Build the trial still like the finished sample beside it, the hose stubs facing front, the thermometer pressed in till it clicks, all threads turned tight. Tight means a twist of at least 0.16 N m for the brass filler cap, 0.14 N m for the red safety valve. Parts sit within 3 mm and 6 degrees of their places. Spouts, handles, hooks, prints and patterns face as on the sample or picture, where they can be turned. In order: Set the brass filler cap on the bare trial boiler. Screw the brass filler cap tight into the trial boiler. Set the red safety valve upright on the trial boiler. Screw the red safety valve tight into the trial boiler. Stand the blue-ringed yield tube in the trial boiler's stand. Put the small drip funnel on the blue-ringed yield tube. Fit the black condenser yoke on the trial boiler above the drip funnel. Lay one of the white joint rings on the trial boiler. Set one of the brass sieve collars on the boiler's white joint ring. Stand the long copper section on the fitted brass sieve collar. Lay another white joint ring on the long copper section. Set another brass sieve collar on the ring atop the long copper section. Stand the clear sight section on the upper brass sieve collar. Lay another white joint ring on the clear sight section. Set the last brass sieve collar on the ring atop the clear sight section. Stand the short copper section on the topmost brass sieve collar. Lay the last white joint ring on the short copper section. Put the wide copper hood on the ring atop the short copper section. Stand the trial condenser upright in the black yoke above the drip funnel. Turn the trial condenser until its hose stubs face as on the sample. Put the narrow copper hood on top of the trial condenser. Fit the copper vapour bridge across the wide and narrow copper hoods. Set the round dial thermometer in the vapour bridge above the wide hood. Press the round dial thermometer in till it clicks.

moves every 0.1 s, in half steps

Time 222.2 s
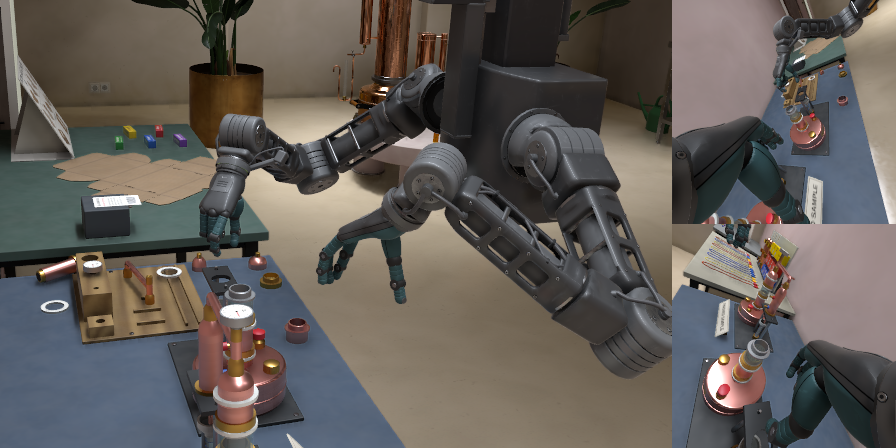C520 R453651620499600499468498405040t515508620i515583615m506543574r490540566e493640719 L517630538499600500582500442096t515512623i521394624m504394625r487393622e609632510

R462524603500516500500t500503496i500499499
R462530603502516500500t500505500i500495499m500500499r500500499
R462534603502516500500t500501498i500501500m501500500r500500501
R462536601500516498500t500500497r500500501e542490567
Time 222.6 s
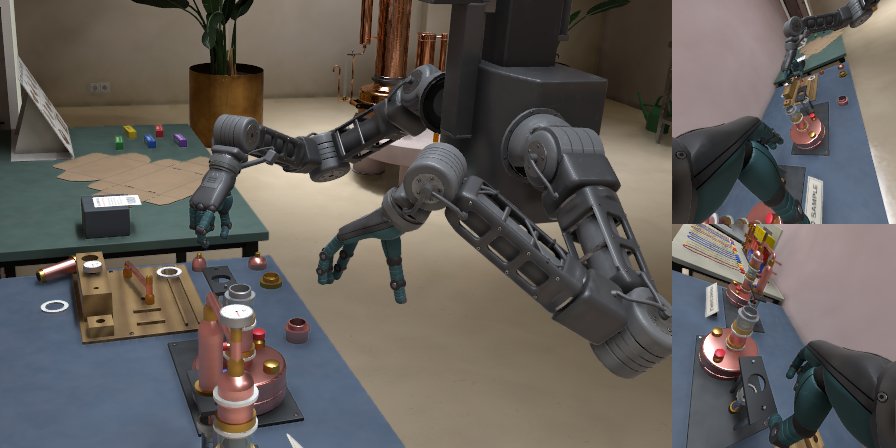C520 R446657642499600499458498409035t515512617i515580614m506543574r490540565e501638736 L517630538499600500582500442096t515512623i521394624m504394625r487393622e609632510

R462538599500516500500t500498497m500500501
R462540597502516500500
R462542597502516500500
R460544598500516500500
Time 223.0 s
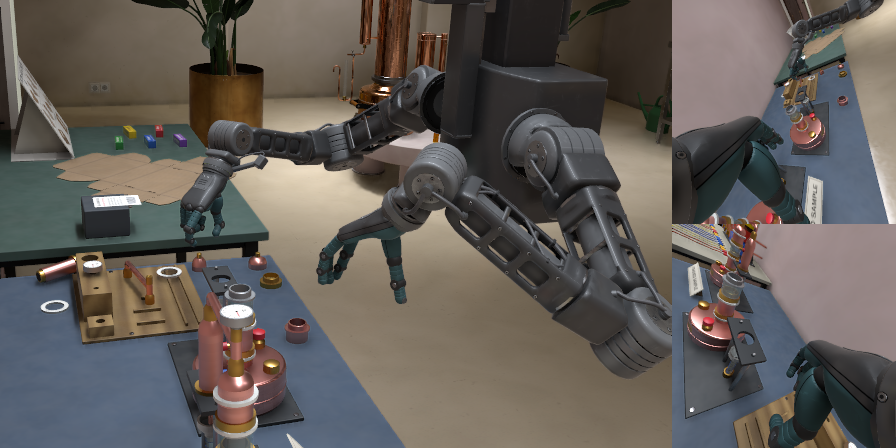C520 R438665662499600499448499415038t515510614i515583615m506543574r490540566e509635748 L517630538499600500582500442096t515512623i521394624m504394625r487393622e609632510

R460546598500516500500
R459548596502516500500
R459550594502516500500
R459552592500516500500
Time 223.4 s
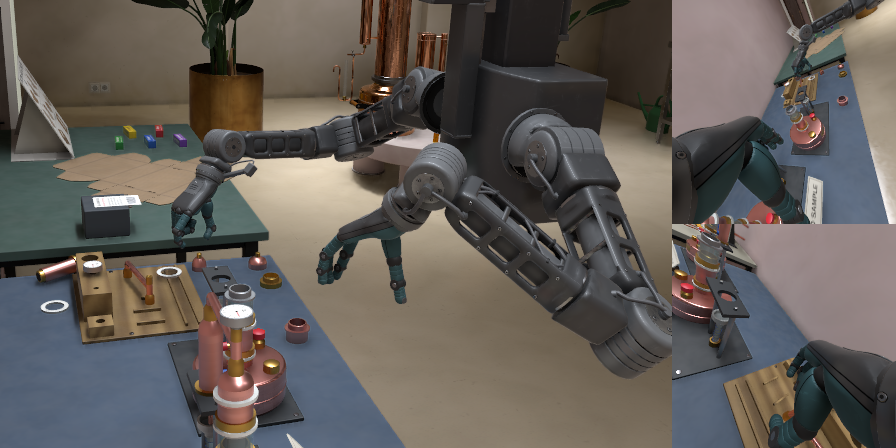C520 R429675682499600500439499421038t515510614i515583615m506543574r490540566e515631755 L517630538499600500582500442096t515512623i521394624m504394625r487393622e609632510

R457554592500516500500
R457556590500514500500
R455556588502514500500
R455560584502514500500
